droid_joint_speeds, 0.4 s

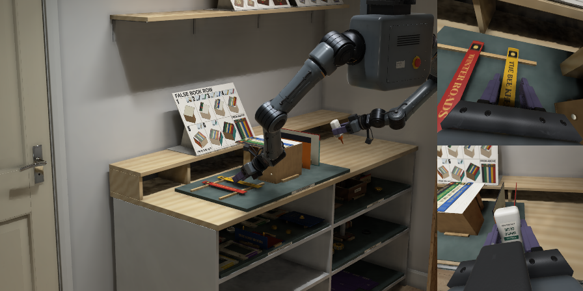R joints 22 60 -92 118 52 -25 32, 421 -210 208, 89 26 -37, 34 -93 16, 43. L joints 26 41 -82 79 28 -41 -107, 532 283 43, 78 13 -62, 17 -99 0, 42. Torso joints 698. Base. Camera -1673 2153 911, 76 -60 -24, -62 -78 0

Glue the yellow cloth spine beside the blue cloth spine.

[0.00, 0.00, 0.00, 0.00, 0.00, 0.00, 0.00, 0.58, 0.00, 0.00, 0.00, 0.00, 0.00, 0.00, 0.00, 0.71, 0.000, 0.000, 0.000, 0.000]
